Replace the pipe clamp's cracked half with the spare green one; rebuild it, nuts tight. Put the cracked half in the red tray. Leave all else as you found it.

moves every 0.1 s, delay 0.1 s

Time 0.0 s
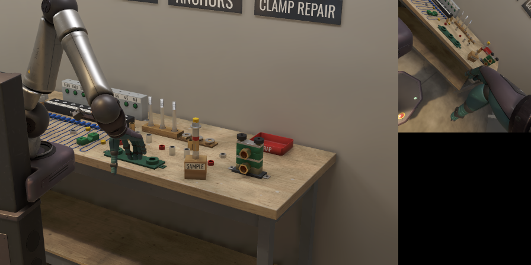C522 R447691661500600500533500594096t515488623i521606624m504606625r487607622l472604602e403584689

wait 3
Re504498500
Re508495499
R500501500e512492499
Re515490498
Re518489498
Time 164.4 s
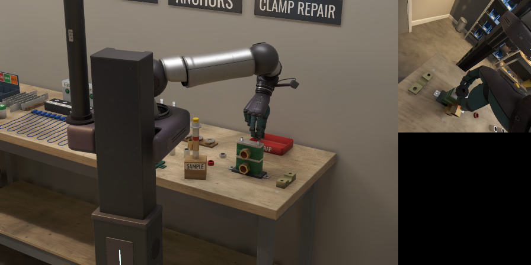C522 R555705756500600500453500412027t515525624i524567625m507567625r490543556l478541551e548624702

R498503500
R498507500
R498510500
R498510499t500509498i499495498m500496499
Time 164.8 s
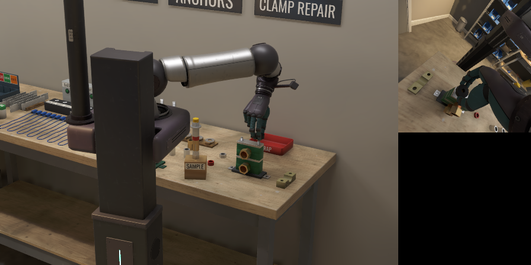C522 R554707756500600500453500412028t515524624i524567626m507567625r490543556l478541551e548625702

R498507499t500508498m500497499
Ri499496499
Rt501510498i499495499m500496499
Rt502516496i499493498m499494498r500500501l500500501
Rt502520495i499490498m499492498
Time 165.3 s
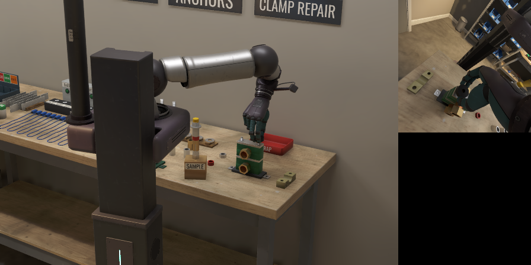C522 R554709756500600500453500412027t515524624i524567625m506567625r490543556l478542551e548626702

hold
R499500499500501500500r500500499l500500499
R499500499500506500500t502517496i499492498m500494498
R499500499500513500500t502514497i499494498m500495498
R499500499500526500500t502511498i499495499m500497499e503509490
R499500499500538500500t502508498i499496499
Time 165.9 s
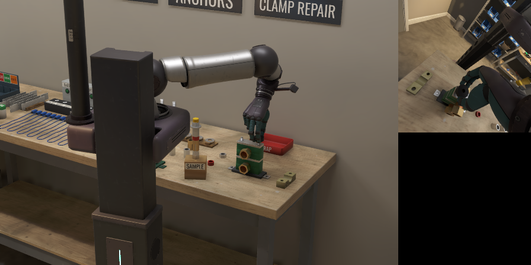C522 R554709756500600500446500416027t514524624i524567625m506567625r490543556l478542551e548627701

R499500499500552500500m500498499e508515473
R499500499500562500500i499496499l501500501
R499500500501569500500t502512498i499495499m500496499
R499500500501572500500t502517496i499492498m500494498e507504439
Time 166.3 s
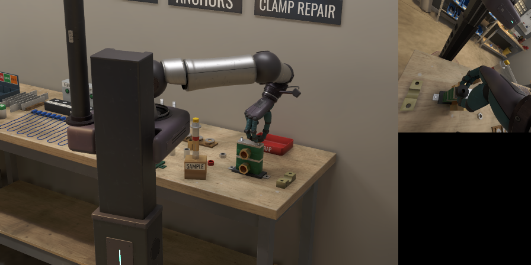C522 R554709756501600500410500457028t514524624i524567625m506567625r490543556l478542551e551630691

R499500500501573501500t503521494i498490497m500492497
R499500500501573501500t503519495
R499500500501573501500t503518496i498491498m500493498e496492430
R499499500501573501500t503517496
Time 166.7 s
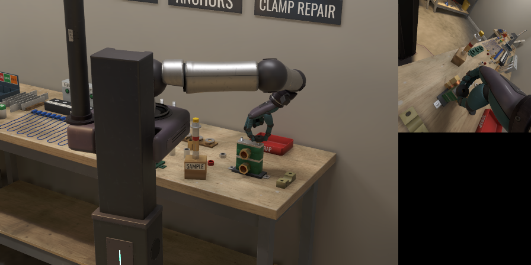C522 R554709756501600500406501533026t514525624i523567625m506567625r490543556l478542551e552629670

R499499499501573501500
R499499499501572500500t502516496m500494498
R499500500501569500500t502514497i499492498m500495499l500500499
R498501500501565500500t501512497i499493498m500496499
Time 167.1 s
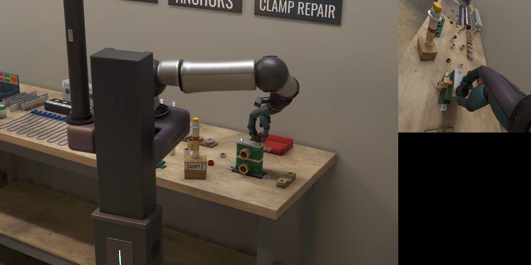C522 R554709756501600498457502590027t515525624i523567626m506567625r490543556l478542551e549615657

R497501500501561500500t501511498i499494498
R497501499501557500500t502511498m500497499
R498499499501554500500t505515497i499494499m500495499e447414618
R500497499501554499500t507518496i499493499m500493498
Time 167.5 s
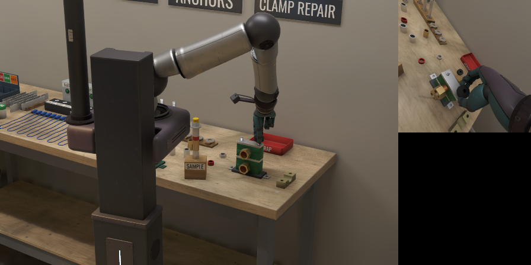C522 R553710757499600498521502598028t511524624i523566625m506568625r490543556l478542550e538585682

R502496499501555498500t508520495i499492498m500490497
R504496498500556497500t503515496i499495498m500491497
R504496497499555497500t501511498i500496499m500493498
R503496497499551498500t500508498i500496499
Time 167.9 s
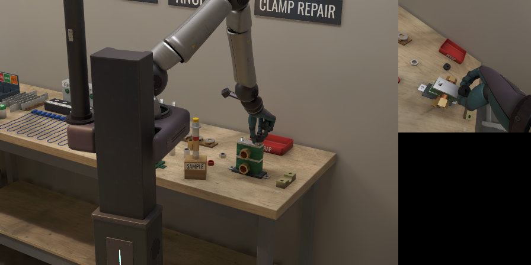C522 R553710757498600500572501569025t517527624i523566625m506569625r490543556l478542550e518574716

R502496497499541498500t498507498m500494498
R501496498499529498500t497506498i499496499m500495498e450505546
R501497498499517499500t497505499i499497500m500495499l500500501e468504528
R500498498t498506499m500495499r500500501
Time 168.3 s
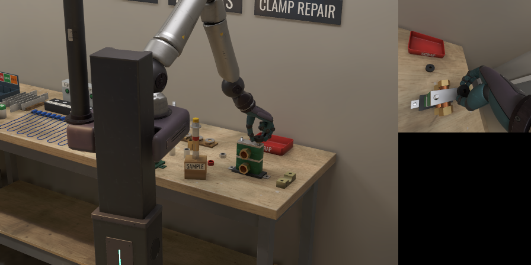C522 R554709757500600500595500533027t516525624i524566625m507568625r490543556l478542550e501575732

Rt498509498i499496499m500494498
Rt498507499i499497499m500496499
Rt498505499i499498499m500497499
Rt498504499r500499501l501499501
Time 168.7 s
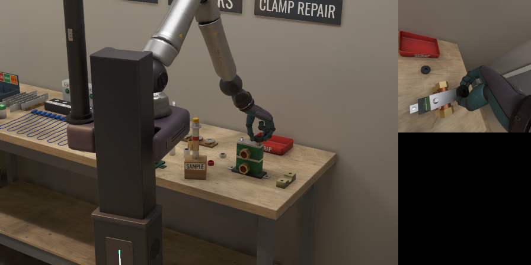C522 R554709757500600500596500528028t516524625i524567626m507568626r490543557l478542551e499575734

Rt499503499i500499499m500498499
Rt500501500i500499500m500499500r500501500l500501500
Rt500499500i500501500m500502500r500501499l500501499
Rt500497500i500503500m500504500
Rt500494500i500508500m500507500r500499501l500499501
